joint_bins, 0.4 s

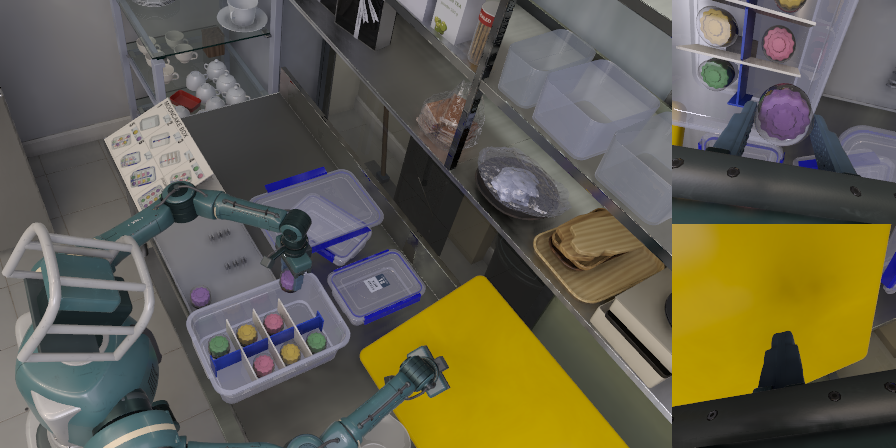R joints 82 27 -71 41 77 -54 16, 758 -276 152, 62 17 -76, 0 97 22, 0. L joints 94 22 -83 72 91 -99 51, 548 106 186, 0 -1 -100, 0 100 -1, 57. Torso joints 401. Base. Camera 55 -693 1508, 40 52 -76, 86 -49 11

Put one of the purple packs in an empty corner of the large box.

128 128 128 129 128 128 128 0 107 110 121 103 112 149 120 109 128 128 128 128
